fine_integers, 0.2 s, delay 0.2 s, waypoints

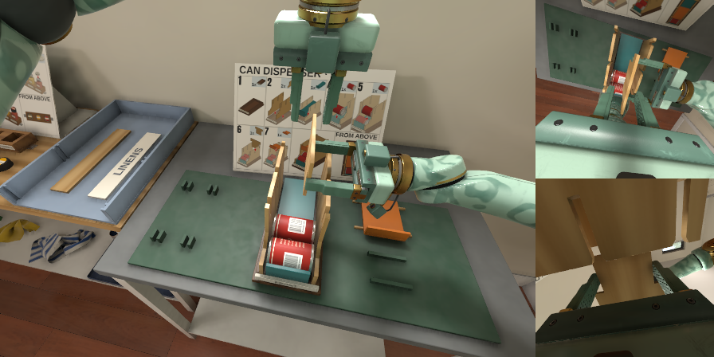R 478 -4 224, -3 100 1, -100 -3 -1, 91. L 479 14 323, 2 0 -100, 4 -100 0, 36. Base. Camera 163 16 508, 67 14 -73, 20 -98 0
47798,-364,22379,-12306,11833,12343,9093,47936,1406,32324,-31369,-609,-309,3584,0,0,0

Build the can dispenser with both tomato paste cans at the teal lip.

47784,-345,22413,-12322,11810,12324,8095,47949,683,32284,-31430,-596,-296,3584,-57,-57,3
